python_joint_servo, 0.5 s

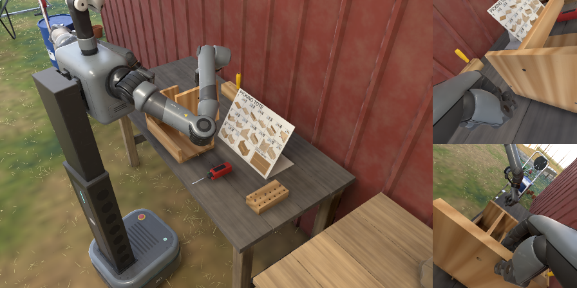R joints 18 64 -3 129 102 -86 -31, 437 -196 1204, -3 0 -100, 12 99 0, 11, tips 17 32 123, 25 59 125, 6 59 124, -14 58 120. L joints 22 84 -52 109 101 -31 -32, 479 314 966, -8 -7 -99, -68 73 0, 0, tips 38 -64 102, 25 -43 66, 6 -41 65, -13 -38 59. Torso joints 836. Base. Camera -481 -1199 2048, 53 54 -66, 70 -71 -1
right.servo_j([0.318, 1.125, -0.061, 2.257, 1.781, -1.499, -0.536])
right.gripper.move(0.011)
right.move_thumb(0.017, 0.032, 0.123)
right.move_index(0.025, 0.059, 0.125)
right.move_middle(0.006, 0.059, 0.124)
right.move_ring(-0.014, 0.058, 0.120)
left.servo_j([0.391, 1.460, -0.902, 1.903, 1.769, -0.541, -0.550])
left.gripper.move(0.000)
left.move_thumb(0.038, -0.064, 0.102)
left.move_index(0.025, -0.043, 0.066)
left.move_middle(0.006, -0.041, 0.065)
left.move_ring(-0.013, -0.038, 0.059)
torso.move(0.836)
base.move(0.000, 0.000, 0.000)

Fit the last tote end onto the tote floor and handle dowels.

right.servo_j([0.166, 1.054, -0.234, 2.209, 1.563, -1.346, -0.697])
right.gripper.move(0.000)
right.move_thumb(0.025, 0.080, 0.094)
right.move_index(0.022, 0.026, 0.106)
right.move_middle(0.006, 0.041, 0.115)
right.move_ring(-0.014, 0.051, 0.118)
left.servo_j([0.380, 1.167, -1.045, 1.653, 1.624, -0.407, -0.450])
left.gripper.move(0.001)
left.move_thumb(0.038, -0.064, 0.101)
left.move_index(0.025, -0.042, 0.064)
left.move_middle(0.006, -0.041, 0.064)
